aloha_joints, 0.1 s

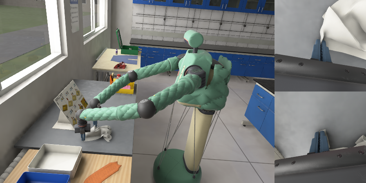R joints 73 -8 -93 51 77 -79 -29, 856 288 16, 0 0 -100, -100 0 0, 2. L joints 79 47 -101 70 89 -70 -53, 908 466 14, -1 0 -100, -97 -23 1, 3. Torso joints 760. Base. Camera 544 1641 978, -1 -91 -42, -100 -2 8
[1.382, 0.826, -1.764, 1.226, 1.556, -1.215, -0.926, 0.02, 1.278, -0.147, -1.622, 0.891, 1.340, -1.379, -0.508, 0.02, 0.760, 0.000, 0.000, 0.000]

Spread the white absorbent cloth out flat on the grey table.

[1.395, 0.835, -1.759, 1.243, 1.555, -1.232, -0.919, 0.00, 1.291, -0.139, -1.612, 0.914, 1.343, -1.395, -0.496, 0.00, 0.760, 0.000, 0.000, 0.000]
